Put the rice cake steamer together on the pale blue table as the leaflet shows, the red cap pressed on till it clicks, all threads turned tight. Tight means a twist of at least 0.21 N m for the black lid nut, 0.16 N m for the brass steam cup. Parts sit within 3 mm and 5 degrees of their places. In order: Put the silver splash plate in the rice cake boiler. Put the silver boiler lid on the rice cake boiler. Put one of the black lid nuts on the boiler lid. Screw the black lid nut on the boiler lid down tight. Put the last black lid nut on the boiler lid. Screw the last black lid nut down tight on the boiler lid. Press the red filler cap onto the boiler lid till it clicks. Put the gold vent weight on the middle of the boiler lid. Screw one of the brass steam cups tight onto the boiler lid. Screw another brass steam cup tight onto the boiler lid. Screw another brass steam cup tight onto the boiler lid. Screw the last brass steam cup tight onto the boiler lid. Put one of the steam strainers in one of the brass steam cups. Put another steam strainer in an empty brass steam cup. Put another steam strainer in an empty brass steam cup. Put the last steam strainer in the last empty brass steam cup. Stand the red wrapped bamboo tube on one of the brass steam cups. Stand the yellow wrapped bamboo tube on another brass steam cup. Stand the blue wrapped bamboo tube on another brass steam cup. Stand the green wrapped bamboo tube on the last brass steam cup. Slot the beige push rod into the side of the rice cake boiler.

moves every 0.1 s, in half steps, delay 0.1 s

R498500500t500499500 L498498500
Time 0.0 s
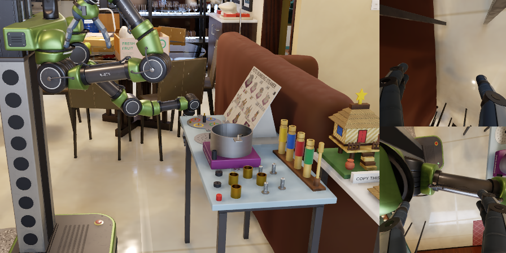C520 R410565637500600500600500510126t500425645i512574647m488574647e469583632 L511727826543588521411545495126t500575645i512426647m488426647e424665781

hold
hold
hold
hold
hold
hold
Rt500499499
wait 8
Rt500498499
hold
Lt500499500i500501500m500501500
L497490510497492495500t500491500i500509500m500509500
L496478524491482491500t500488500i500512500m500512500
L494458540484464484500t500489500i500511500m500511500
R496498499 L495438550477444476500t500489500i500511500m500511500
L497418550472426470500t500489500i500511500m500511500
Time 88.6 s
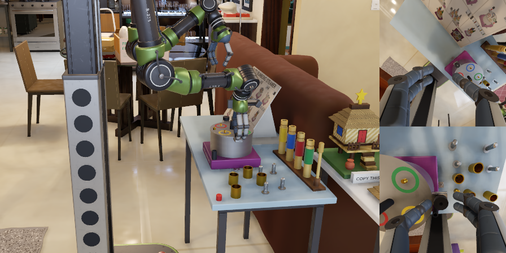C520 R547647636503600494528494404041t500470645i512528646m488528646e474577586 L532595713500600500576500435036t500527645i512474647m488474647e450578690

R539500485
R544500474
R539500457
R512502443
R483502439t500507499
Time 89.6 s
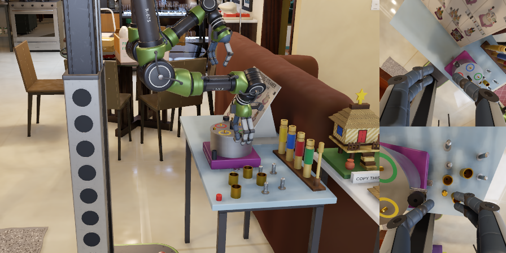C520 R547647626503600495540494409036t500475644i512529646m488529646e472578584 L532594712500600500576500435036t500527645i512474647m488474647e450578690

R517498551t500496501
R541498534t500496501
R555498514
R553500486
R538500459
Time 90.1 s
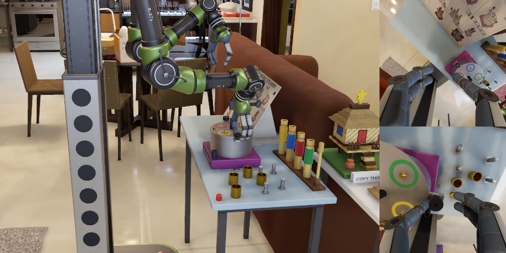C520 R550647635503600494541494409045t500466646i512529646m488529646e477577587 L532595713500600500576500435036t500527645i512474647m488474647e450578690

R510500443t500505499
R483502439t500507499
R452502454t500508498
R431502478t500505499
R437500513
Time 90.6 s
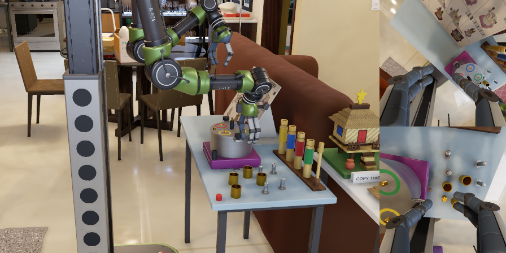C520 R553647626503600495539494408038t500474645i512529646m488529646e477577586 L532595713500600500576500435036t500527645i512474647m488474647e450578690

R458498540t500496501
R490498553t500496501
R517498551t500495501
R539498534
R555498514t500497500
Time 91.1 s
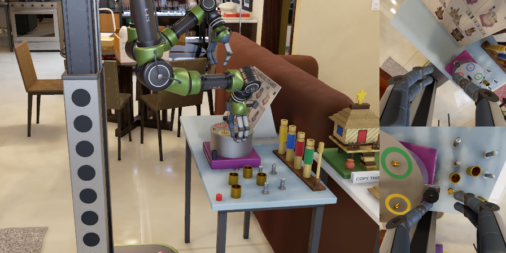C520 R546647633503600494540493409042t500469646i512529646m488529646e475577586 L531595713500600500576500435036t500527645i512474647m488474647e450578690

R553500484
R538500459t500503500
R510500443t500505500
R483502439t500507499
R452502454t500508499
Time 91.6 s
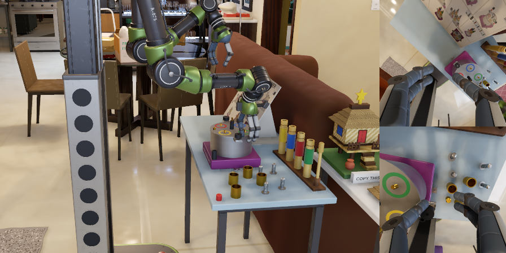C520 R555647631503600495540494409048t500464646i512529646m488529647e480576587 L532595713500600500576500435036t500527645i512474647m488474647e450578690

R431504478t500506499
R437500513
R456498538t500496501
R488498555t500495501
R512498556t500494501
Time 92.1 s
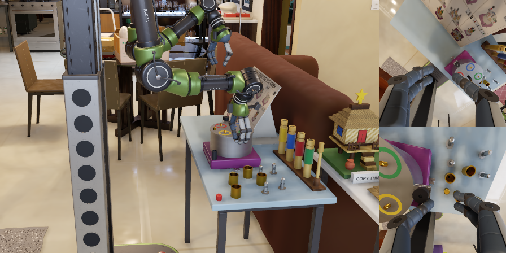C520 R545647629503600494540494409037t500475645i512529646m488529647e472578585 L531594712500600500576500435036t500527645i512474647m488474647e450578690

R520498541
Rt500496501
hold
Rt500501500
hold
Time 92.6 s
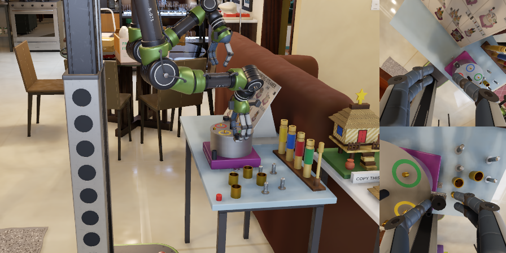C520 R548647636503600494540494409043t500468646i512529646m488529647e475577587 L532595713500600500576500435036t500527645i512474647m488474647e450578690

hold
hold
R521500497
R540500490
R546500475
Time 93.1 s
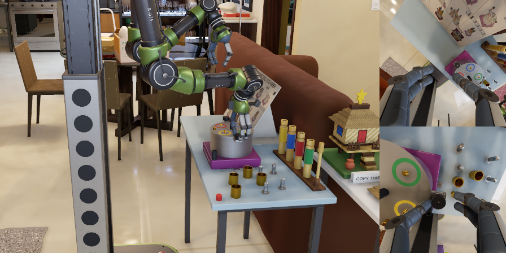C520 R548647635503600494540494409042t500470646i512529646m488529646e476577587 L532595713500600500576500435036t500527645i512474647m488474647e450578690

R539500457
R512502443t500504499
R485502439t500506499
R454502455t500506499
R432502480
